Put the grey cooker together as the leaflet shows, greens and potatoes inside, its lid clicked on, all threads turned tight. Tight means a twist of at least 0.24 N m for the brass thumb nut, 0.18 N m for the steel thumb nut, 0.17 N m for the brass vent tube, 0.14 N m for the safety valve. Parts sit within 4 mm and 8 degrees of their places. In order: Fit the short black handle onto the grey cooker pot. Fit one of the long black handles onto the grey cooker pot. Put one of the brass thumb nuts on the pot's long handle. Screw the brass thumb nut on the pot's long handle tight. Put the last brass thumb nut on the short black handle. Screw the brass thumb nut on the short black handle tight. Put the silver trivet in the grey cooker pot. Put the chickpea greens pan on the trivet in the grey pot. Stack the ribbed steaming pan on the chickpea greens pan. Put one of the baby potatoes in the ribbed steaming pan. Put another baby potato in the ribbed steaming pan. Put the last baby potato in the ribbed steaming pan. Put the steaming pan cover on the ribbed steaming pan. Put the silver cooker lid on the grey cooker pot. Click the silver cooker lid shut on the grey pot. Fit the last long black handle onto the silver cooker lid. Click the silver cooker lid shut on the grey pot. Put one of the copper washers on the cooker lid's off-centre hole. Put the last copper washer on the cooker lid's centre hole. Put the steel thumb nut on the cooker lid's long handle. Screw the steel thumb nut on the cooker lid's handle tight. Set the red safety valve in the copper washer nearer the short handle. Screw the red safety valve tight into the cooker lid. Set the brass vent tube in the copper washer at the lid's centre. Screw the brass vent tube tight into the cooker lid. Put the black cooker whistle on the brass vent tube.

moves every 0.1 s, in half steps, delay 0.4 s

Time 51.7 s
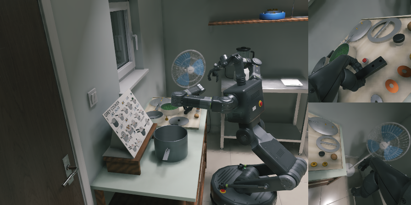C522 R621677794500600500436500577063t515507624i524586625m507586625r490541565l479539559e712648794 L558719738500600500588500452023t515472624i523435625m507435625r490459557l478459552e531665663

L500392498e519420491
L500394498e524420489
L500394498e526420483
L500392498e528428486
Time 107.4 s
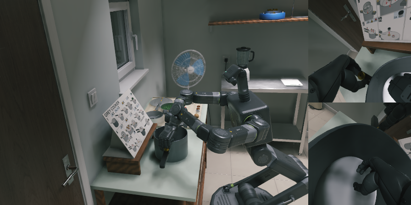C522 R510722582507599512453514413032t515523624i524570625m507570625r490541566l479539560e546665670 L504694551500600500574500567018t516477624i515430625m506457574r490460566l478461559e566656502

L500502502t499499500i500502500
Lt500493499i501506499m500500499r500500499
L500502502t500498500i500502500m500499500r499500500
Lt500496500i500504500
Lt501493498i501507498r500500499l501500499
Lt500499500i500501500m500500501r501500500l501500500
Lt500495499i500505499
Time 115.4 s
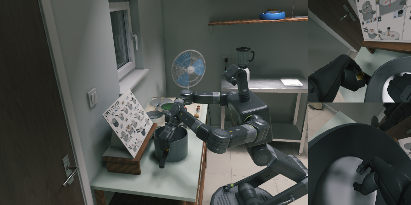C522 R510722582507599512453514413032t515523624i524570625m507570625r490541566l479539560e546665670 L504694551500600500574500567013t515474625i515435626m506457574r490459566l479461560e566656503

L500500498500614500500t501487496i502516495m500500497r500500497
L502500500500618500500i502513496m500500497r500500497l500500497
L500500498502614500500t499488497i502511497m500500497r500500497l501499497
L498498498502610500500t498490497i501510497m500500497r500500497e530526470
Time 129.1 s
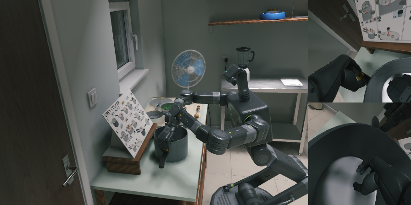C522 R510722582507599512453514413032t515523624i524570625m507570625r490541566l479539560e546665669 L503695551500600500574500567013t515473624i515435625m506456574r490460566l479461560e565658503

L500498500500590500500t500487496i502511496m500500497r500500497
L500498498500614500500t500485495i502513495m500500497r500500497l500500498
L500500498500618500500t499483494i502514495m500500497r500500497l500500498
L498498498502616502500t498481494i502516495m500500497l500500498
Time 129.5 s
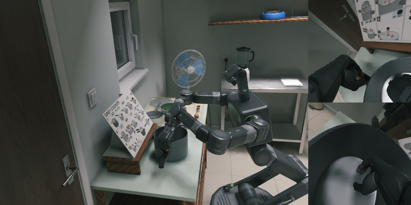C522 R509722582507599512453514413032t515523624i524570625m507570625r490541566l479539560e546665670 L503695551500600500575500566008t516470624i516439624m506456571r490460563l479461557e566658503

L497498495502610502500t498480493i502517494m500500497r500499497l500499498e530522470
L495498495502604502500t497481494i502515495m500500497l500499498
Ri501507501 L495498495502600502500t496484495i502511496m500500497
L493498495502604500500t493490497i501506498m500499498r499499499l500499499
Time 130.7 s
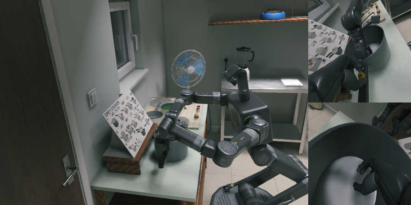C522 R510723582507599512452514413032t515523624i524571625m507570625r490541566l479539560e546665670 L504695551500600500519500402011t520473624i516438625m507455563r490458556l478459551e570670495

L502498502500398502500t496503500i500494501m500501505r499501504l500500503
Ri502507503 L501498504500398502500t495502500i499494501m500501507l500501503
L499498504500398500500t496500501m500500506r499500506l500501505e504472499
L499498504500394500500t498499500m500499505r500499504
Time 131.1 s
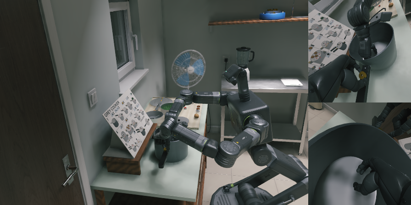C522 R509723581507599512453514413032t515523624i523570625m507570625r490541566l479539560e546665669 L503695551501600500546499411014t521475624i516437624m507456564r491459557l478460552e574668491

L498500502500390500500m500500502r500499503l501500504
L498498502500388500500t500499500m499500502r500500502e455470548
Ri501507501 L498500502500390500500
L498498502498392500500
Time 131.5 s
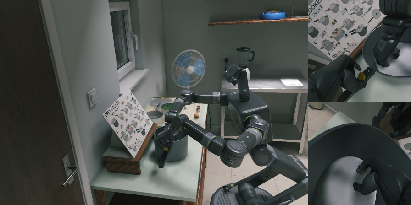C522 R509722582507599512453514413032t515523624i524570626m507570625r490541566l479539560e546665670 L503694551500600500593500464019t515478624i516431625m507457571r490460562l478461556e579664487

Ri501508501 L500500502498426500500m500500501
L500498502498466500500e485488524
hold
L502498500
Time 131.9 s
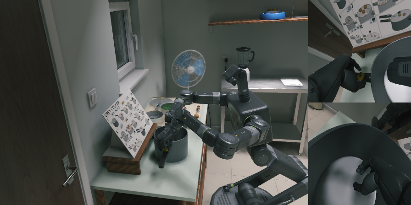C522 R509722582507599512452514413032t515523624i524570626m507570625r490541566l479539560e546665670 L503694551500600501592500540019t515477624i516430625m506457573r490460566l479461559e571658496

hold
Ri502507501
hold
hold
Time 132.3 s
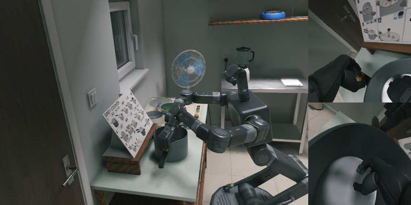C522 R510722582507599512453514413032t515523624i524571626m507570625r490541566l479539560e546665670 L503694551499600500574501568018t515477624i516430625m506457574r490460566l479461559e566656503

hold
hold
Rm499501501
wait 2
L504500501t500495500i499503500
Ri501506503 L506502501i499504500
Lt500495500i500504500
Lt500495500i500505500
Rm501501500 Li500505500
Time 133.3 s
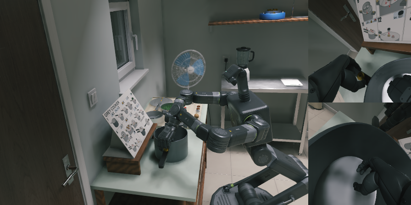C522 R509723582507599512453514413032t515523624i524571625m506570625r490541566l479539560e546665670 L503694551500600500574500568018t515477624i516430625m506457574r490460566l479461559e566656503

Rm501500500 Lt500499500i500501500
Ri501507501 Lt501487496i502512496m500500499r500500499l500500499
Lt502474490i504524490m500500497r500500497l500500497
Lt504466485i506532485
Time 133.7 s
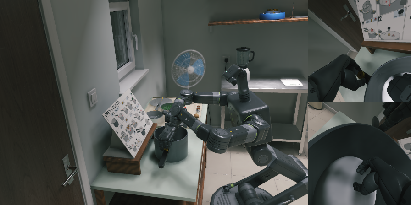C522 R509722582507599512453514413032t515523624i524570626m506571626r490541566l479539560e546665669 L504695551500600500574501568011t515471625i515434626m506457574r490460566l479461559e566656503

L500498500500502498500t503467485m500500497r500500497l501500497
Ri501507502 L500498500500506500500t503467485i506532485m500500497r500500497l501499498
Rm499500500 L500498500500512500500m500500497l501499498
L500498500500520500500m500500497r500500497l500500498
L500498500500526500500
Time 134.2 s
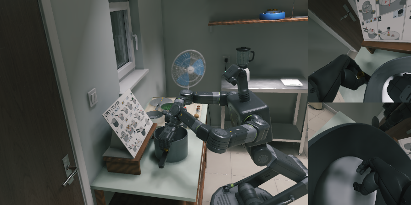C522 R509722582507599512453514413032t515523624i524570625m507570625r490541566l479539560e546665669 L504695551500600500574500567007t516469624i515437625m506457572r490460563l479461557e566656503

L500498500500528500500m500500497r500499497l500500498
L500498500500528500500
Rm501500500 L500498500500528500500m500500497r500499498l500499498
L498498500500526500500
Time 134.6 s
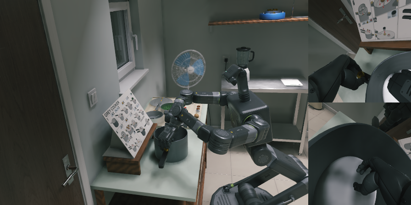C522 R510722582507599512453514413032t515523624i524570625m506570625r490541566l479539560e546665669 L504695551500600500581500559007t516468624i516437625m506457568r490460560l479460554e567657501

L498498500500524500500
L498498500500522500500m500499499r499499499l500499499
L498498500500522500500
L498498500500522500500
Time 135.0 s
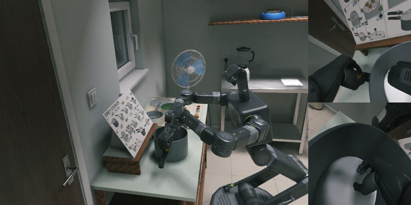C522 R510722582507599512453514413032t515523624i524570625m506570625r490541566l479539560e546665670 L504695551500600500591500542007t516469624i516437625m506457565r490459557l479459552e570658497

L498498500500522500500m500499499r500498499
L498498500500522500500e514500486
L498498500502522502500
L498498500502522502500
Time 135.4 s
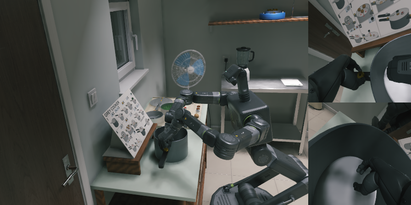C522 R510722582507599512453514413032t515523624i524570625m507570625r490541566l479539560e546665670 L504695551500600500596500527008t516469624i516437625m506456563r490458556l478458551e572659494

L498498500500522500500
L496498499500522500500
L496498499500522500500
L496498499500524500500
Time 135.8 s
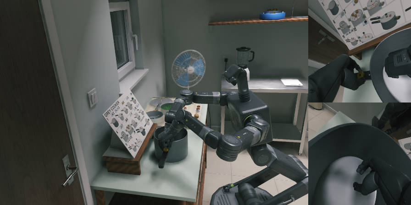C522 R510722582507599512453514413032t515523624i524570625m507570625r490541566l479539560e546665670 L504695551500600500599500512008t516469624i516437625m506455563r490457556l478458551e575660492

L496498499500524500500
L496498499500522500500
Ri502507502 L496498499500520500500
L496498499500522502500
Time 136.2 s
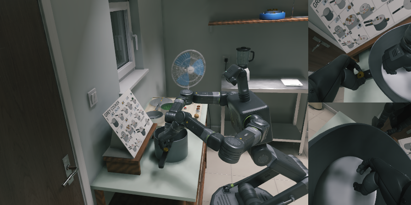C522 R510722582507599512453514413032t515523624i523570625m507570625r490541566l479539560e546665670 L504695551500600500600500496008t517469624i516438625m506455562r490457556l478458551e577661490

L496498499500522502500
Ri502507501 L496498499500522500500
L496498499500522500500
L496498499500522500500e505498497
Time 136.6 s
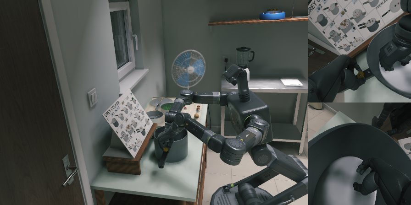C522 R510722582507599512453514413032t515523624i524570625m507570625r490541566l479539560e546665670 L504695551500600500598500481008t517469624i516438625m506455562r490457556l478458551e578663488

L496498499500522500500
Ri501506502 L496498501500522500500
Rm499501500 L496498501500522500500
L496498501500522500500
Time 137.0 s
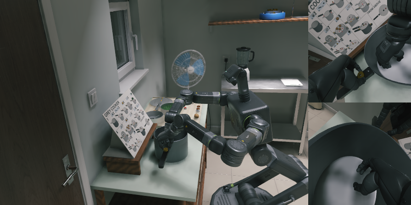C522 R510723582507599512452514413032t515523624i524571625m507570625r490541566l479539560e546665670 L504695551500600500594500465008t517469624i516438625m506455562r490457556l478458551e579664487

L496498501502522502500t500466484i505530486
Ri501506503m500501501 L496498501502520502500
L496498499500514500500
hold
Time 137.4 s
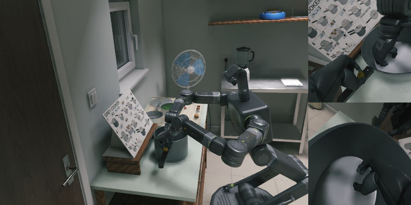C522 R510723582507599512452514413032t515523624i524571625m506570625r490541566l479539560e546665670 L504695551500600500587499451009t518469624i516438625m506455562r490457556l478458551e580664487

Ri502506502 L494498501
hold
Rm500499499
Lt499482494i503516494
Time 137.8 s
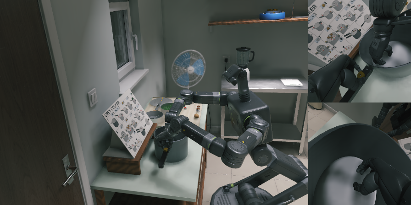C522 R510722582507599512452514413032t515523624i523570626m506571626r490541566l479539560e546665670 L504695551500600500581500441008t518469624i515437625m506455562r490457556l478458551e580665487

Ri502506501 L490496501500502500500t500499500i500501500
L490496501500494500500t500501500i500499500
L492496501500474502500t499500500i499498500
L496498501500446502500t499499499i500497500
L498498502500418500500t499499499i500497500e493476509
L499498504500400500500t498503499i500495500m500501504r500502504l500501503
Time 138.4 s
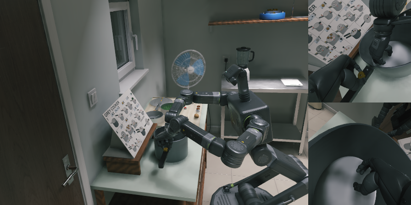C522 R509722582507599512452514413032t515523624i524570626m506570625r490541566l479539560e546665670 L503695551501600500580500441012t519473625i516437625m506455562r490457556l478458551e579665487

Ri501507502 L499498504500390500500t497503499m500502507r500501503
L499498504500386500500m500501508r500502507l501502506e450468556
L500498502498386500500t499500500i500498500m500500506r500501504l500501503
L500498502498402502500m500500502r500500504l500500503
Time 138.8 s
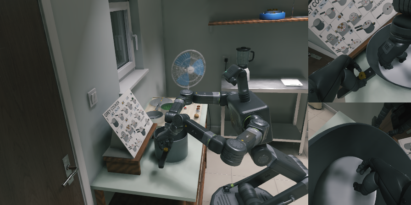C522 R509722582507599512452514413032t515523624i524570625m506570625r490541566l479539560e546665670 L503694550501600500598499480016t517476625i516434625m506455563r490457556l478458551e579663488

L500498502498442502500m500500502r500500502l500500502
Lm500500502r500500502
Lt500499500r500500502
L502500502m500500502r500500502l501500501
